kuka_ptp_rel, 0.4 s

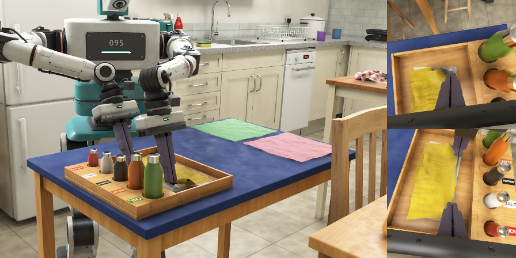R joints 95 25 -106 106 -116 61 65, 518 -16 38, 43 21 -88, 44 -90 0, 2. L joints 85 -6 -86 30 68 -81 -116, 677 62 37, 26 13 -96, 44 -90 0, 1. Torso joints 244. Base. Camera 1789 -234 480, -92 29 -26, 29 96 3

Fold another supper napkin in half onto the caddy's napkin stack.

R: PTP_REL {A1 -0.03, A2 0.91, A3 -0.05, A4 -0.06, A5 0.18, A6 -0.41, A7 -0.99}
R: GRIP(30.5)
L: PTP_REL {A1 0.14, A2 -3.27, A3 0.32, A4 -5.82, A5 0.12, A6 0.89, A7 -2.42}
L: GRIP(28.1)
